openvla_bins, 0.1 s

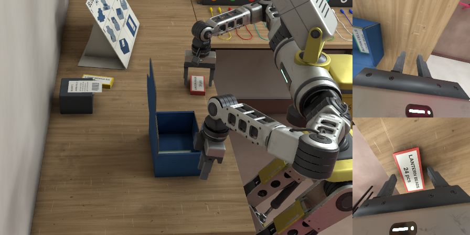R 82 -133 2092, -5 83 56, -100 -5 -1, 82. L 73 142 1503, -21 80 56, 9 58 -81, 31. Base. Camera 1093, 5 -82 -57

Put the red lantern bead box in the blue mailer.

128 129 128 128 128 128 189 128 128 128 128 128 128 71 128 128 128
